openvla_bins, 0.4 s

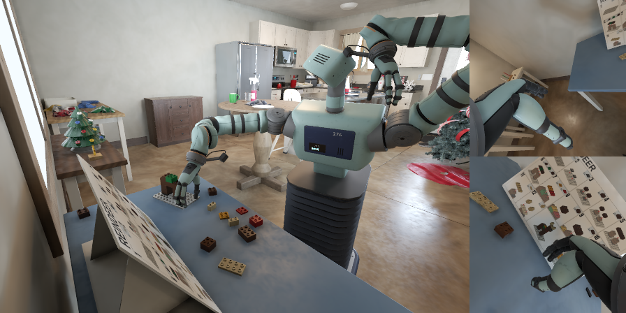R -140 135 690, -1 94 35, -54 29 -79, 42, tips 13 12 104, 20 67 105, 5 67 105. L 392 -156 599, 0 94 34, 2 -34 94, 81, tips 13 10 103, 18 -89 104, 3 -90 105. Base. Camera 1194, 0 -94 -34

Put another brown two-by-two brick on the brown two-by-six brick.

166 163 76 128 131 128 134 128 128 128 128 128 128 128 128 128 128 128 128 128 128 128 255 128 128 128 128 128 128 128 128 128 128 128 128
